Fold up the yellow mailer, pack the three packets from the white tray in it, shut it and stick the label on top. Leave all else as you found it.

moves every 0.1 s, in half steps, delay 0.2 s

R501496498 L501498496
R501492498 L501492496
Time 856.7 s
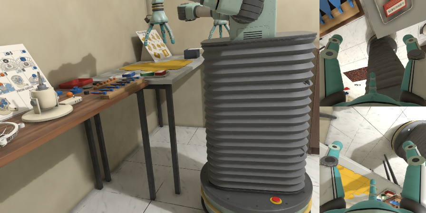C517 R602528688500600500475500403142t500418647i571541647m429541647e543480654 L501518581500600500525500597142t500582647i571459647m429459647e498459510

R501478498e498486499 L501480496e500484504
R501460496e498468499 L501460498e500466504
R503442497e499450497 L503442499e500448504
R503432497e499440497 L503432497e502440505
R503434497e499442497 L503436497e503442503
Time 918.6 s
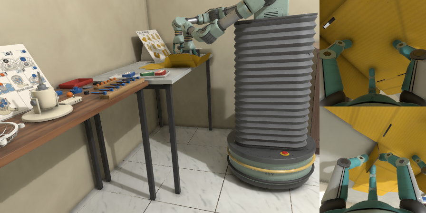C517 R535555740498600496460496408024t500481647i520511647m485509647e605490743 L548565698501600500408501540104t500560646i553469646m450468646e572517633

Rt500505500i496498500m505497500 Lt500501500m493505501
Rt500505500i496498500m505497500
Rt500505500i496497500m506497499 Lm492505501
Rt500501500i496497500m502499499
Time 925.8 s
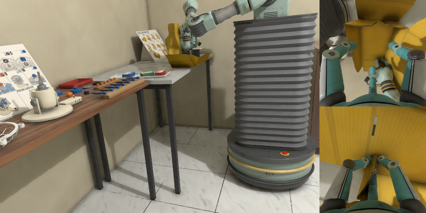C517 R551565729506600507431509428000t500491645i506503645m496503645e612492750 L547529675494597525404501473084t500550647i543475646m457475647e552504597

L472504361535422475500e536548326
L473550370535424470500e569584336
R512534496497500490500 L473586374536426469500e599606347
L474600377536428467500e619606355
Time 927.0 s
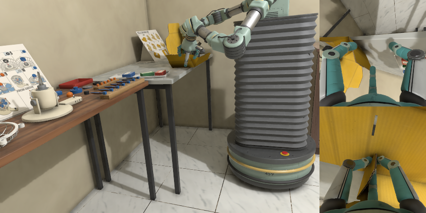C517 R551565729506600507432509428000t500491645i506503644m497503645e612493750 L537549626486579559475555420084t500550647i543475646m457475647e584529540

L504510517501500503500
L507528543506502507500
L515538568509502510500
L522536577508498512500
L531516576503492510500e518550560
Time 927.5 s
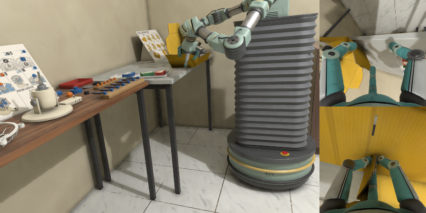C517 R551565729506600507432509428000t500491645i506503644m497503645e612493750 L537551630485578561474556422084t500550647i543475646m457475647e586533544

L544496570500486506500e508538559
L552482567494480504500e494526560
L555476564492478505500e487520563
L558480563486476508500e483520579
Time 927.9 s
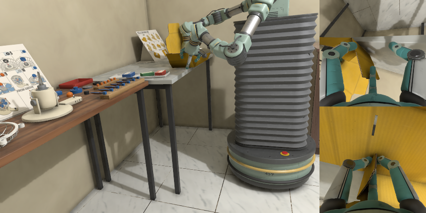C517 R551565729506600507432509428000t500491645i506503644m497503644e612493750 L542554642479576562474556422084t500550647i543475646m457475647e588540553

L559488565482472514500
L545494566479476522500
L520492565481484527500
L490488560484496530500
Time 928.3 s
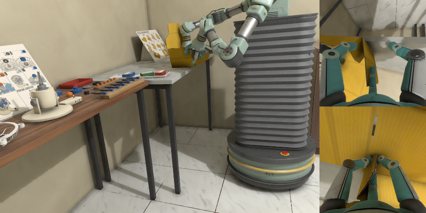C517 R551565729506600507432509428000t500491645i506503644m497503644e612493750 L551552652467579551483549414084t500550647i543475646m457475647e585544567

L465484557486506531500m500499500
L459484553483522534500
L468482550475542538500
L481484538475546533500
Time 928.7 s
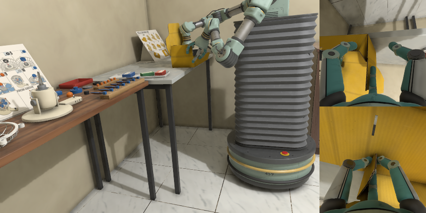C517 R551565729506600507432509428000t500491645i506503644m497503645e612493750 L550550661452576543478538410084t500550647i544476646m457476647e582544579

L493488525481534523500i499498501
Lm500495501
hold
Lm499493501
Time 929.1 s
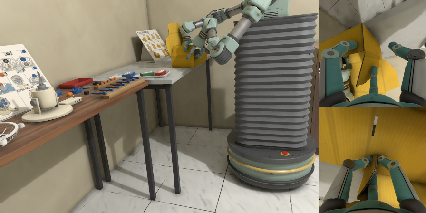C517 R551565729506600507431509428000t500491645i506503644m496503645e612493750 L546547666449574544454520413084t500550647i546476647m457480646e577540581

Li496498500m499492500
Li495498500m499491500
L500502506498504499500m498490500
L496502516487520495500i495497500m499489500
